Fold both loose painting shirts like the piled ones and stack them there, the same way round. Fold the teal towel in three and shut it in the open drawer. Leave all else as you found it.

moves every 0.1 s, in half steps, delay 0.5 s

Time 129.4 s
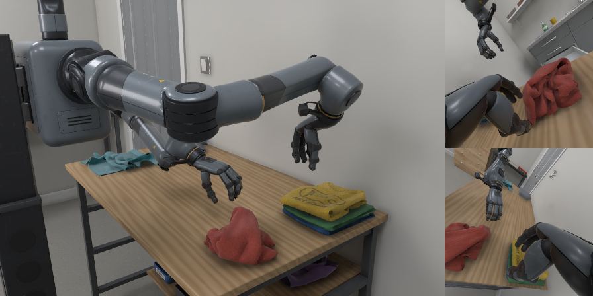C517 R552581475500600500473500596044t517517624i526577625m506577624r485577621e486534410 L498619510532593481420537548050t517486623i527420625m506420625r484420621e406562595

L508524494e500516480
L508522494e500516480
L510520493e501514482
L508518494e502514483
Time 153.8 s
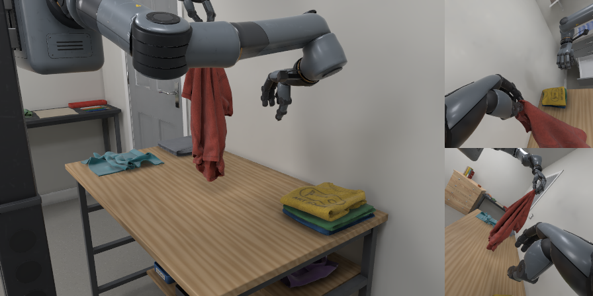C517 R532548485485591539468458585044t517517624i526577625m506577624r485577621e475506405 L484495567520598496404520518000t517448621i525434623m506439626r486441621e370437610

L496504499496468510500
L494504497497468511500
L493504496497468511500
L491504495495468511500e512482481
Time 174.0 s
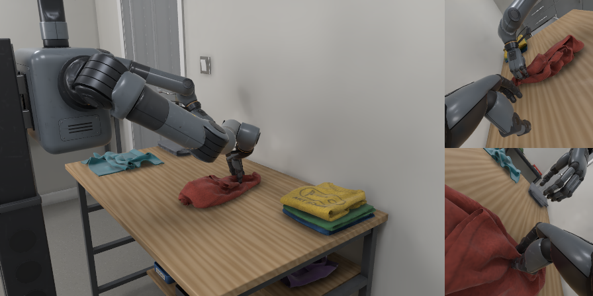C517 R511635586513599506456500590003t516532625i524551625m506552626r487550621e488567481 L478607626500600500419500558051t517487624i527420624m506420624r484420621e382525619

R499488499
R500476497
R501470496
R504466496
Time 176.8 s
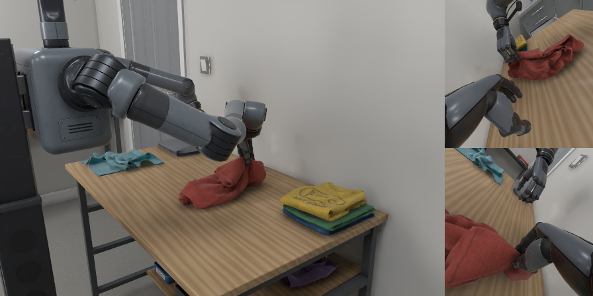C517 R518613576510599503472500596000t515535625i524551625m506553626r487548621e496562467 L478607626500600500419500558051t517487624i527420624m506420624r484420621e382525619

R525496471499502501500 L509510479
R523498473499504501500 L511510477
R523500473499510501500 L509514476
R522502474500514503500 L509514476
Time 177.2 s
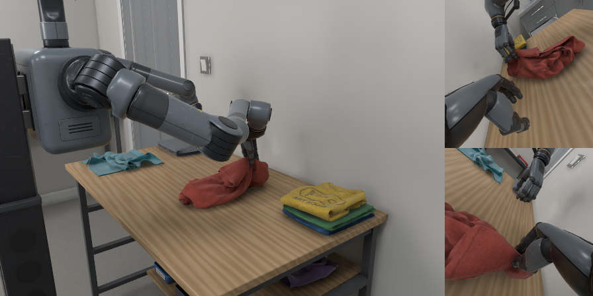C517 R523612571510599503472500596000t515535625i524551625m506553626r487548621e496561464 L479609623500600499419500558041t517480623i526423624m506422624r485421621e383526619

R521504475500514503500 L509512479
R521506478500516503500 L509512479
R518508481500516503500 L509510479
R517508483499514501500 L509510479
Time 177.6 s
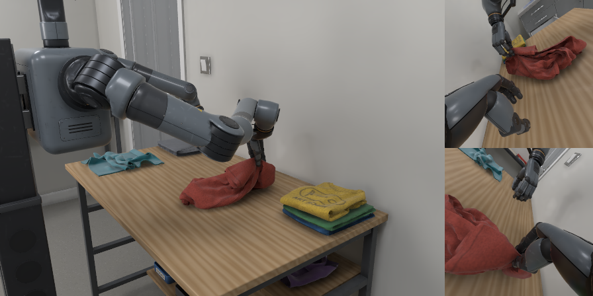C517 R528611565510599503474500596000t515535625i524551625m506553626r487548621e497560460 L482611618500600500419500558045t517484623i526422624m506422624r485421621e386526619

R512510484499512501500 L508510480
R511510486500510503500 L507510481
R510510490501510501500 L507508484
R508508491500508500500 L507506487
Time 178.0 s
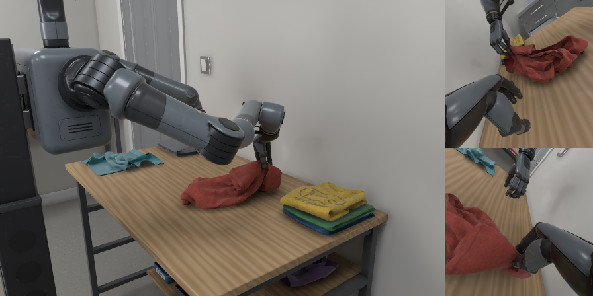C517 R533612560508600502485500599000t515535625i524551625m506553626r487548621e497561456 L484614613500600500419500558046t517484623i526422624m506422624r485421621e388527618

R503506494500504500500
hold
hold
hold
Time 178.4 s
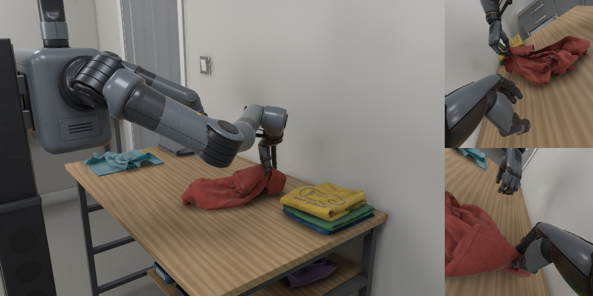C517 R536614557506600500494500600000t514536624i524551625m506554626r487548621e496561454 L486617609500600499419500558046t517484623i526422624m506422624r485421621e390528617

hold
hold
L498500490t500496500i500504500m500504500r500504500
L500500480t500490500i500505500m500502500
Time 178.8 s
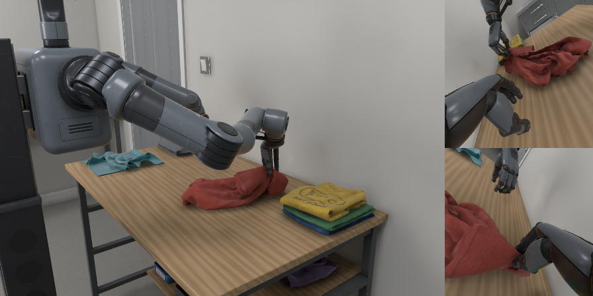C517 R537616555506600501498499600000t514536624i524551625m506554626r487548621e496562453 L487617607500600500419500558046t517484623i526422624m506422624r485421621e391528617

L501502476t500498500i500501500r500502500
L501502473t500493499i500504500m500503500r500501500e511486497
L499504472t500502500i500500501m500501500e507484498
L501504470
L501508470i500499500
L502508469
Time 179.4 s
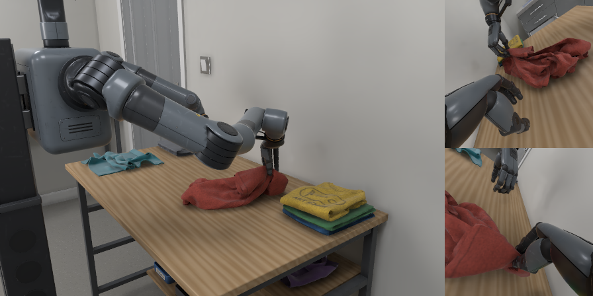C517 R537616555506600501498500600000t514536624i524551625m506554626r487548621e496562453 L487618605500600499419500558039t517481623i526425624m506425624r485424621e391528617

L502510469
L504510467
L504512467
L505514469
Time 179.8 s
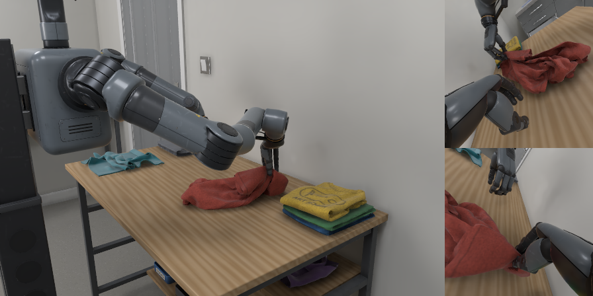C517 R537616555506600501498500600000t514536624i524551625m506554626r487548621e496562453 L487619599500600500419500558036t517479623i526426625m506426624r485425621e393526617

L506516470
L508518469498498496500
L508522469498496496500
L508526472497496497500e527502487
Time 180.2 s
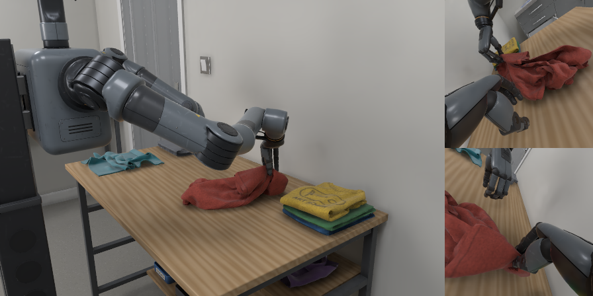C517 R537616555506600501498500600000t514536624i524551625m506554626r487548621e496562453 L488621593500600500419500558038t517480623i526426625m506426624r485425621e395525616

L508526477496498496500
L507526484497498494500
L501528490
L500526494
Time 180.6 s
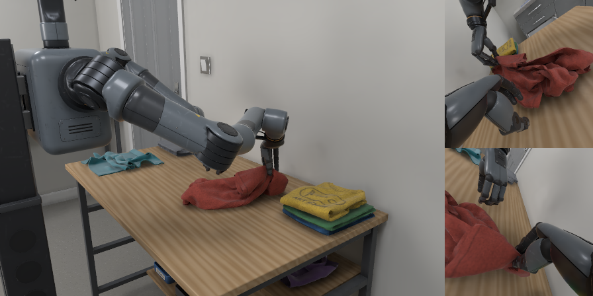C517 R537616555506600501498500600000t514536624i524551625m506554626r487548621e496562453 L489624587500600499419500558038t517480623i526426625m506426624r485425621e399525614

L501524499
L501524499
L500524500
L500520500
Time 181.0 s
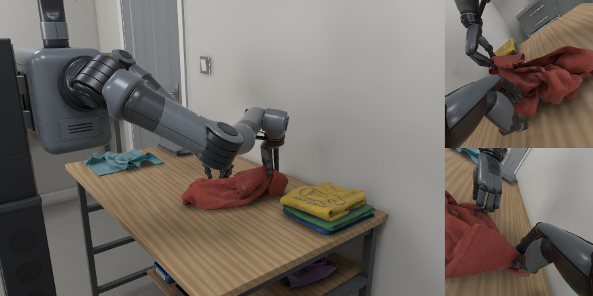C517 R537616555506600501498500600000t514536624i524551625m506554626r487548621e496562453 L492630581504600497417505556038t517480623i526426625m506426624r485425621e403527612

hold
L497512500
hold
Li500499500
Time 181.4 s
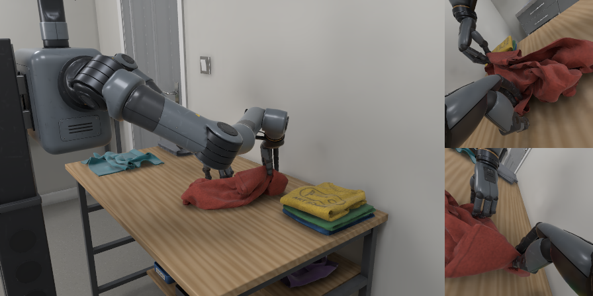C517 R537616555506600501498500600000t514536624i524551625m506554626r487548621e496562453 L492636580504600497417505556038t517480623i526426625m506426624r485425621e405531611

Lt499499501
Lt500496500i500504500m500505500r500506500
L500512500
L501512499t500495500i500505500m500505500r501506500
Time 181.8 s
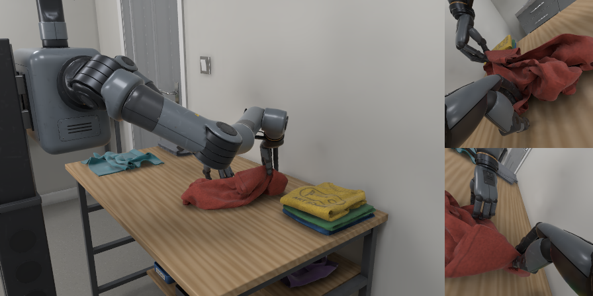C517 R537615555506600501498499600000t514536624i524551625m506554626r487548621e496562453 L492637580504600497417505556038t517481623i526427625m506426624r485425621e405533610

L503512497i500505500m500505500r501506500
L503512497i500505500m500505500r501506500
L503512497t500493500i500505500m500505500r501506500
L503512497i500505500m500505500r501506500
L503512497t500492499i500505500m500505500r501506500
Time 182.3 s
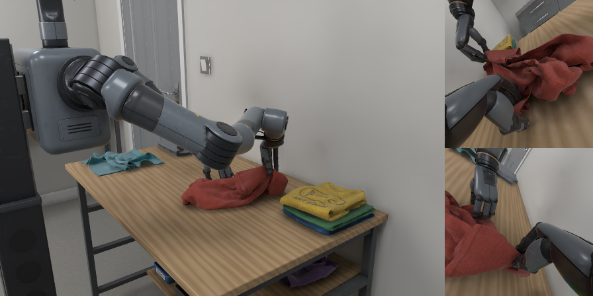C517 R537616555506600501498499600000t514536624i524551625m506554626r487548621e496562453 L492637580504600497417505556035t517481624i526429625m506429624r485430621e405533610

Lt500491499i499505500m500505500r501506499
L503512497t500491499i499506500m500505500r501506499
Lt500494500i499505500m500505500r501506500
L500510500t500495500i500505500m500505500
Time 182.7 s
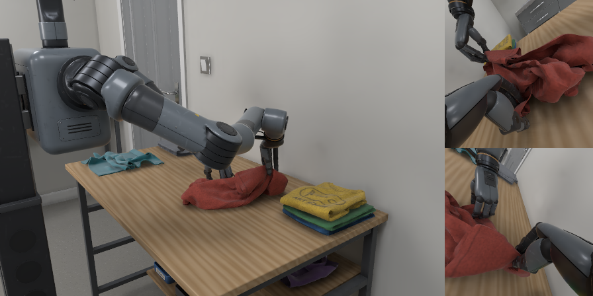C517 R537615555506600501498499600000t514536624i524551625m506554626r487548621e496562453 L493637580504600498417505556031t517481624i525433625m506435624r486436621e406533610

R500500503 Lt500495500i500505500m500505500r500505500
L499510501t500495500i499506500m500505500r500505500
Lt500494500i500501500m500505500
Lt500494500m500505500
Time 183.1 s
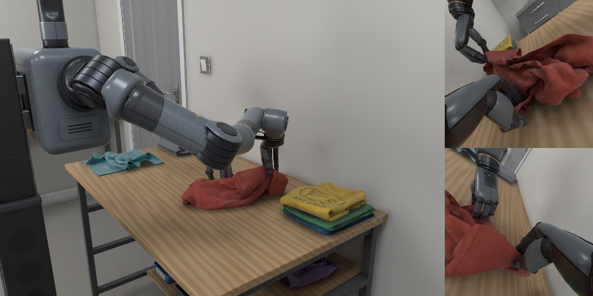C517 R537616555506600501498499600000t514536624i524551625m506554626r487548621e496562453 L494637579505600497417505556016t517473623i525440625m506442625r487444621e407533610

L497512503t500493499
Lt500492499
R501502501 Lt501489497i499506498m500505498
Lt503474489i499516494m500509495
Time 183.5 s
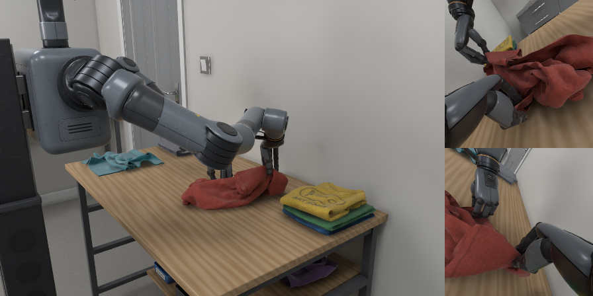C517 R537615555506600501498499600000t514536624i524551625m506554626r487548621e496562453 L495636578505600497417506556006t517468624i524445625m506447625r487450621e407534609

L497512503500498503500t506460479i498524489m500514492
Lt507458476i498524488m500515491
hold
hold
R503506500 L496504502
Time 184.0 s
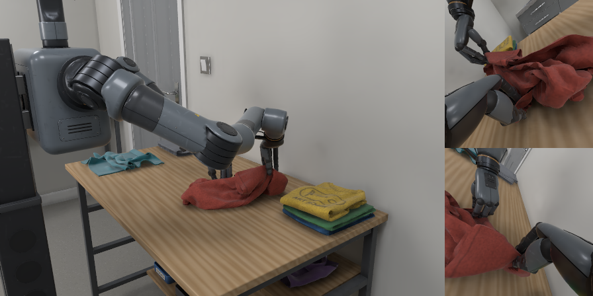C517 R537615555506600501498499600000t514536624i524551625m506554626r487548621e496562453 L495636578505600497417506556001t516465624i524445625m506449626r487452621e407534609

R503512500 L496496502
R501516499 L499486501
R500516497 L500478503t507458477e500482503
R500516497 L499474504e496480504
R501518499 L499476507e492484506
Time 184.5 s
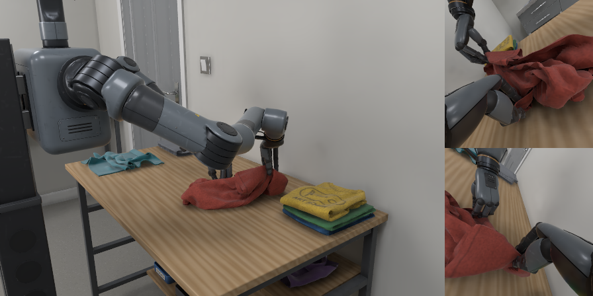C517 R537616556506600501498499600000t514536624i524551625m506554626r487548621e496562453 L495636578505600497417506555000t516463624i524448625m506450626r487452621e407533609

R500522500 L500478508i498524487m500516491
R500524500 L502480510500502500500
R501522499 L502480513
R501522499 L499482518
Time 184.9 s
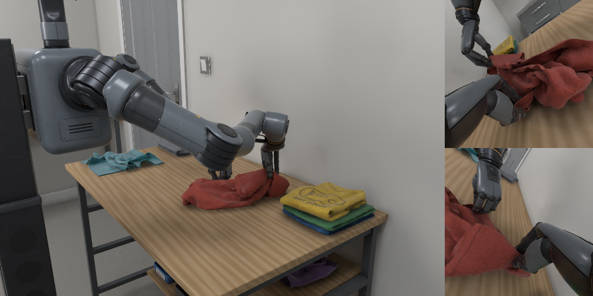C517 R537619555506600500498500600000t514536624i524551625m506554626r487548621e495563453 L495634579504600497417505555000t516463624i524448625m506450626r487452621e407530610

R500522500 L499484521
R500520500 L502486524
R500520497 L502490524
R500518497 L499492524
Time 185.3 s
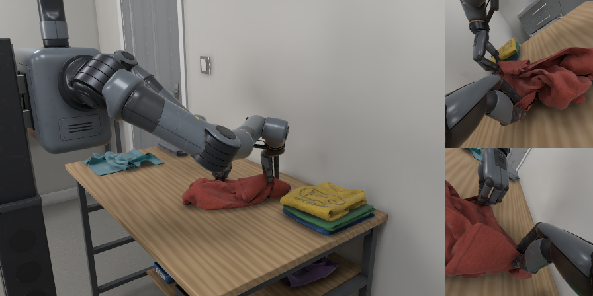C517 R537623555506600500498500600000t514536624i524551625m506554626r487548621e495564454 L495629580504600497417505556000t516462624i524448625m506449626r487452621e405528611

R501514499 L501492523
R500512500 L500494520
hold
L500500503
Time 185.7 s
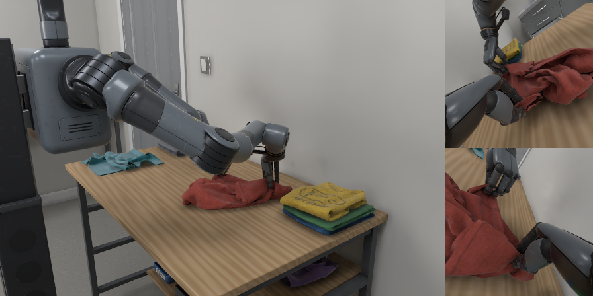C517 R538627555506600501498500600000t514536624i524551625m506554626r487548621e494566455 L495626584504600497417505556000t516462624i524448625m506449626r487452621e402529613

hold
hold
hold
hold
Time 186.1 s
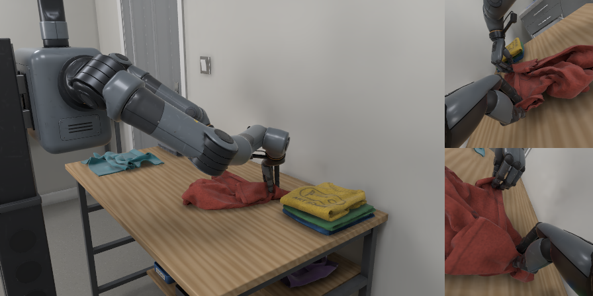C517 R538631555506600501498500600000t514536624i524551625m506554626r487548621e493567456 L495624590504600497417505556000t516462624i524448625m506449626r487452621e399530614

R500502500t508541479i498477489m500488493r500502500
R501504499t505523491i500494497m500497496r499507500
R500506500t503502498i501506499m500505498r499513500
R500508500t503495499i501512500m500507499r499509500
R500508500t502493500i501509499m500506500r499508500
R500506500t502493500i501507499 L499500501
